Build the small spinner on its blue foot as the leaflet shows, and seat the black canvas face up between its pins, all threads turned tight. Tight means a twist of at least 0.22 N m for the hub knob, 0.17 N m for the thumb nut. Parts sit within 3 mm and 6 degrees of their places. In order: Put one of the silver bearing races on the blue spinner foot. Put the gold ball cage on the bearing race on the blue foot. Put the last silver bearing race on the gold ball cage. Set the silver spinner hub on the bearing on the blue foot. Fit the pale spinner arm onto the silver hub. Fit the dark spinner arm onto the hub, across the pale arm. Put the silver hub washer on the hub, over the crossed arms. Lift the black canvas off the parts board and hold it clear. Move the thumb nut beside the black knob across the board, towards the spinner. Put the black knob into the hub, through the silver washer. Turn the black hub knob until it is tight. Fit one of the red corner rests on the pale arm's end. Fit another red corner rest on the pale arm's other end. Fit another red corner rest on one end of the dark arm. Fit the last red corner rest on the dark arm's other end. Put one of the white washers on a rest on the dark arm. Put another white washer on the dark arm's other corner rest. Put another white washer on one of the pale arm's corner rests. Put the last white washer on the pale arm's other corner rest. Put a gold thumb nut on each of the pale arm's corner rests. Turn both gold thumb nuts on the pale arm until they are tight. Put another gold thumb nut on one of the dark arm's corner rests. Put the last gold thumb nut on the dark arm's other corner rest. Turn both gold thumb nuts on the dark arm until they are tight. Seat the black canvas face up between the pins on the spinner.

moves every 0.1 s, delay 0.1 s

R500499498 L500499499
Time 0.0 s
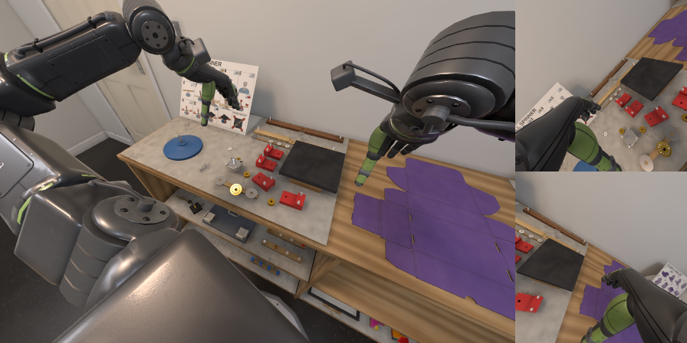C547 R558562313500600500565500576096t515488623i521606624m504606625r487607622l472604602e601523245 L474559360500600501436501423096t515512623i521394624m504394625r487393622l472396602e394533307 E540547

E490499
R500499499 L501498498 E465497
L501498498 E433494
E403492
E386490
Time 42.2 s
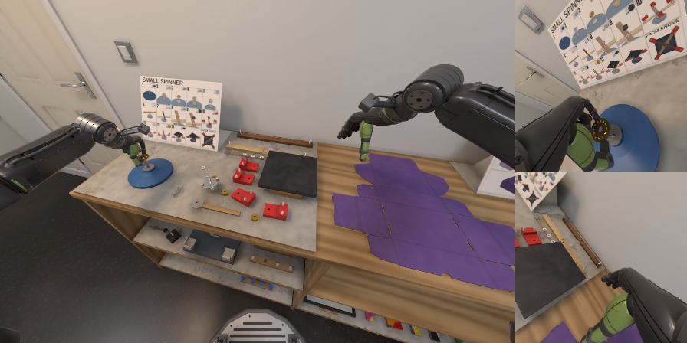C544 R572577358500600500485500599096t515488623i521606624m504606625r487607622l472604602e621547275 L388606377498600501528501404023t517479606i517427608m506455563r490458556l478459551e379558278 E500544

L500505499
L500505498
L500505499
L500508499
L501511499
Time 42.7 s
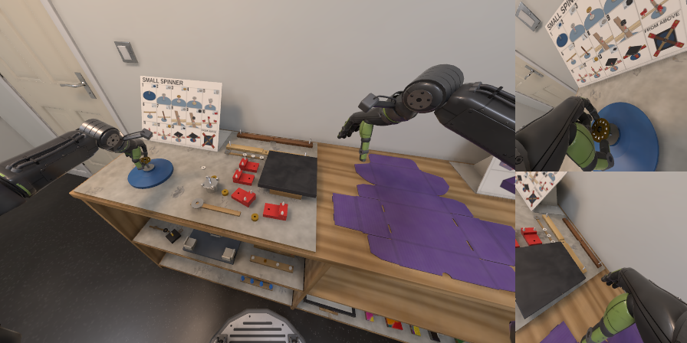C543 R572577358500600500485500599096t515488623i521606624m504606625r487607622l472604602e621547276 L388610378498600502528502404023t517479606i517428607m506455563r490458556l478459551e379560278 E500544

L501513499
L500513499
L500510499
L501506499
L501506499
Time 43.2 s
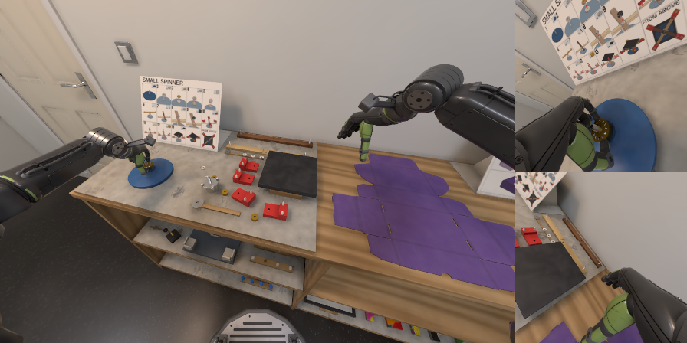C543 R572577358500600500485500599096t515488623i521606624m504606625r487607622l472604602e621547276 L388616378498600502528503404023t517479606i517428607m506455561r490458556l478459551e379562278 E500544

L501506499
hold
hold
L501499499
L501492499
L501480500500500501500t499496500r500499499
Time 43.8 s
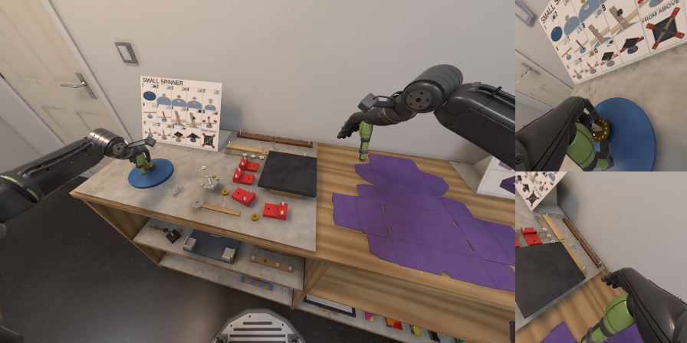C543 R572577359500600500485500599096t515488623i521606624m504606625r487607622l472604602e621547276 L388616378499600501528502404023t517479606i517428607m506455562r490458556l478459551e380563279 E500544

L501474499t499496499r500499500e500488502
L501475499i500505498
L500480499
L500489499r500500499
hold
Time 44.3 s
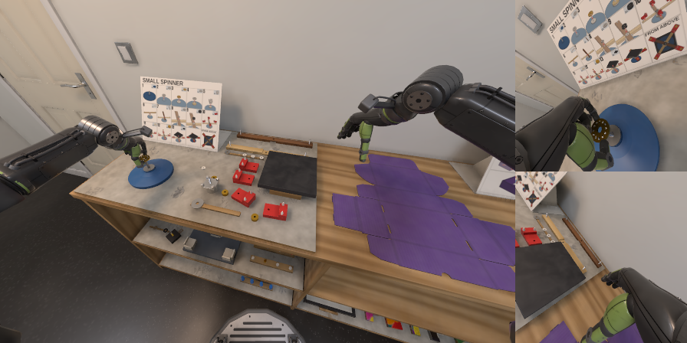C543 R572577358500600500485500599096t515488623i521606624m504606625r487607622l472604602e621547276 L388606378498600502528502404023t516479607i517428607m506455562r490457556l478459551e379559279 E500544

hold
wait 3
L500498498
hold
hold
hold
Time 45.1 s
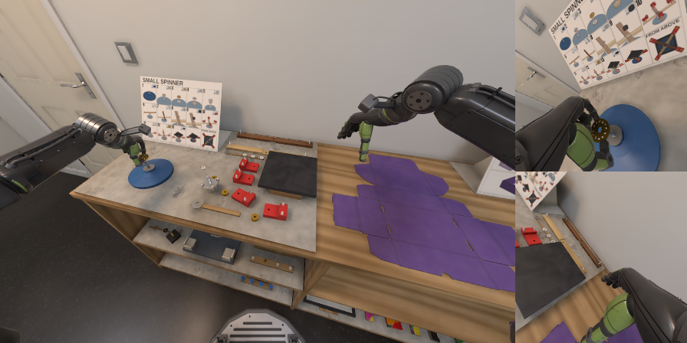C544 R572577358500600500485500599096t515488623i521606624m504606625r487607622l472604602e621547275 L388606377498600501528502404023t516479607i517428607m506455562r490457556l478459551e379558278 E500544

L501502500500500498500
L501505500500500497500
L501505499
L500504499
L500505499
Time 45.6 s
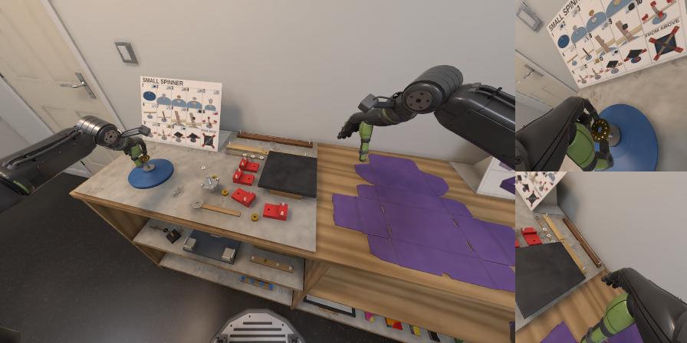C544 R572577358500600500485500599096t515488623i521606624m504606625r487607622l472604602e621547275 L389608378500600501528501404023t516479607i517428607m506455562r490457556l478459551e379559278 E500544

L500506499
L501508499
L501511499
L500513499
L500512499
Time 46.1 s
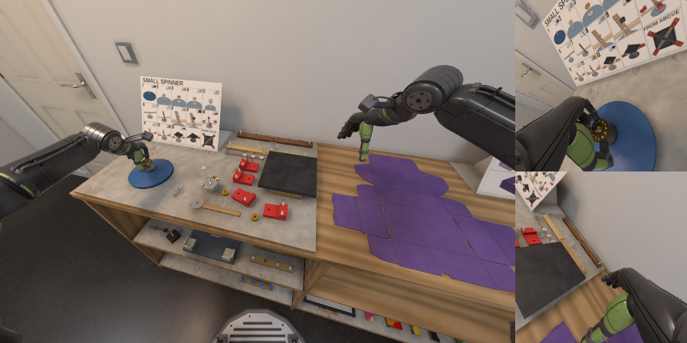C544 R572577358500600500485500599096t515488623i521606624m504606625r487607622l472604602e621547275 L388613378500600501528501404023t516479607i517428607m506455562r490457556l478459551e380561278 E500544

L500509499
L501507499
L501505498i501503499
L501505498i501504499
hold
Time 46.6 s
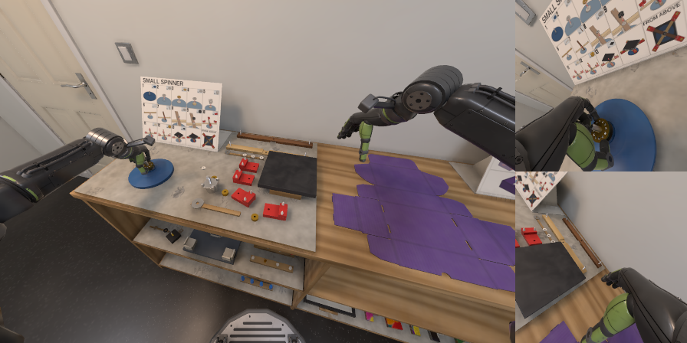C543 R572577358500600500485500599096t515488623i521606624m504606625r487607622l472604602e621547276 L388616378500600502528502404023t517479607i517428607m506454561r490457556l478459551e380563279 E500544

Lt500496499
Lt500498499i500503499m500500501r500500501
L501499499t500497499m500500502l500500501
hold
Lt500499500i501501500m501500500
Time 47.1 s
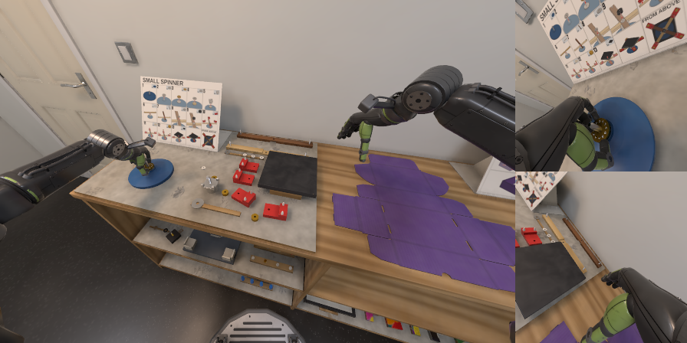C543 R572577358500600500485500599096t515488623i521606624m504606625r487607622l472604602e621547276 L388618378500600501528501404023t517479606i517428607m506455563r490457557l478459551e380563278 E500544

Lt499501500i500499500m500500499r500500499l500500499
Lt499504500i500497500
Lt498505501i500496500
Lt499507503i499494503m500500502r500501504l501502502
Lm500501509l501502506
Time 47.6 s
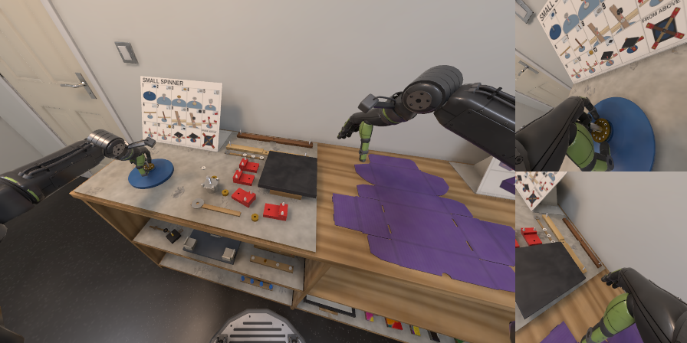C544 R572577358500600500485500599096t515488623i521606624m504606625r487607622l472604602e621547275 L388618378501600501528501404029t515483607i517424607m506455562r490458556l478459551e380563278 E500544

Lt500502501m500501508r500503505l501501504
Lm500500511r500501505l500500503
L501497500i499500500m500499510r500501505l500500502
L501494500r500499503
L501484499m500499505r500500502l501500502
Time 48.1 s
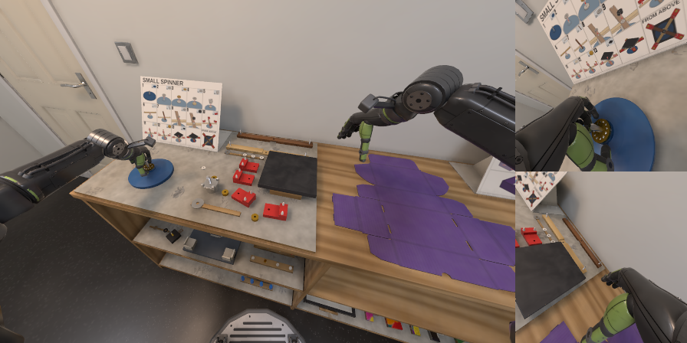C544 R572577358500600500485500599096t515488623i521606624m504606625r487607622l472604602e621547275 L388617378501600501528501404034t515487609i515420610m506456577r490460564l478461557e380563279 E500544

L501474499m500499503
L500471499m500500499r500500501l500500502
L499476498m500501496
L500486498m500501495l500500501
L500495499m500501496
